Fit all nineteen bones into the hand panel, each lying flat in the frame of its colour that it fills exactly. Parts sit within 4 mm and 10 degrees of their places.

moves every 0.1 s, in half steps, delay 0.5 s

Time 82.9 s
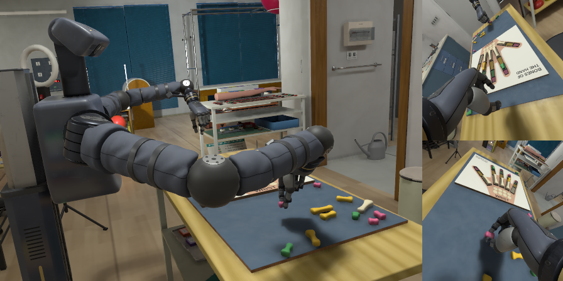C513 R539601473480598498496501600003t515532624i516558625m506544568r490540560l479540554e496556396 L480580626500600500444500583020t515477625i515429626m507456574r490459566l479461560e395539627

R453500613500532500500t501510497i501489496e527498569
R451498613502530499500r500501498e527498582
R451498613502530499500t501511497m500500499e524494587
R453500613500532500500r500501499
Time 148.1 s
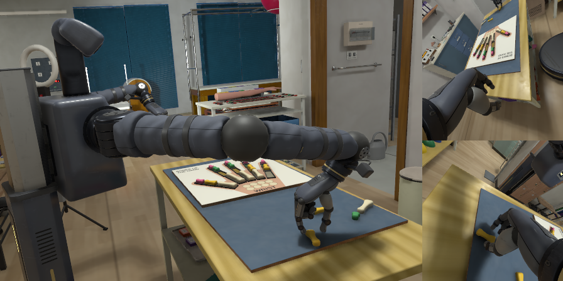C513 R554609442501600500400501498020t515523624i515571626m507544574r490540566l479539560e512542412 L430580647500600500421500561020t515477625i515429626m507456574r490459566l479461560e349539621

Rt500504500i500494500
Rt500505500i501494500
Rt500505500i501493500
Rt500503499i501495498
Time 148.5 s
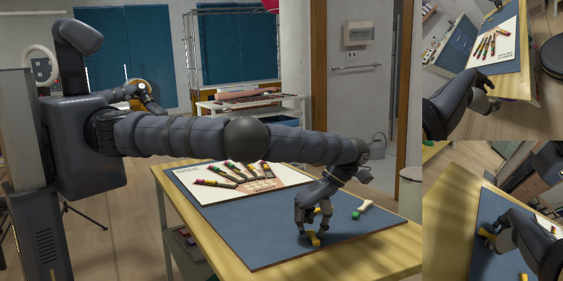C513 R554613442500600500400500499012t515528624i515565626m507544574r490540566l479539560e513544413 L430580647500600500421500561020t515477625i515429626m507456574r490459566l479461560e349539621

R500498500t500507497i501492496m500500498r500500498l500500498
R500488500t501512496i502488495m500500497r500500497
R499474502500502500500i502489496m500500497l501500497
R493460512500508500500m500500497r500500497
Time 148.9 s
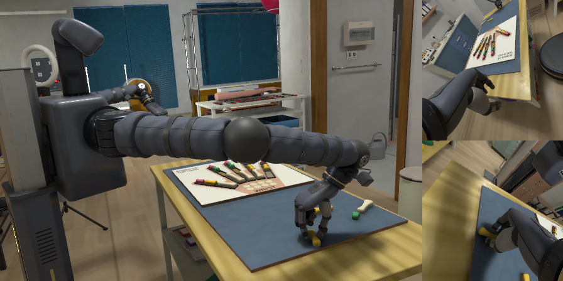C513 R554614442500600500400500499005t515532625i516559626m507544574r490540566l479539560e513544413 L430580647500600500421500561020t515477625i515429626m507456574r490459566l479461560e349539621

R487452527500516500500m500500497r500500497l501501497
R477458555500532500500m500500497r500500497e493486492
R468470579500546500500m500500497r500500497l500500498e493486490
R460480600500558500500m500500497r500500497l500500498
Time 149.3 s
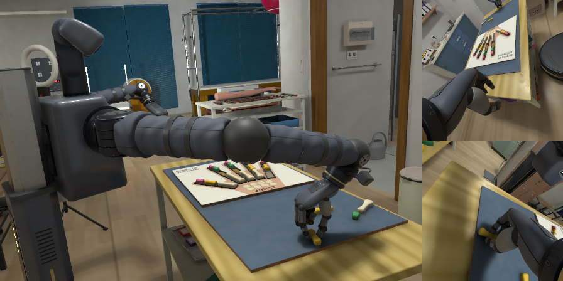C513 R554612442500600500400500499004t515532624i516557625m507544572r490540564l479539558e512543412 L430580647500600500421500561020t515477625i515429626m507456574r490459566l479461560e349539621

R455490612502566499500
R450496618502570501500m500500497r500501498l500501498
R450498618502570501500
R451500620502570499500e498494499
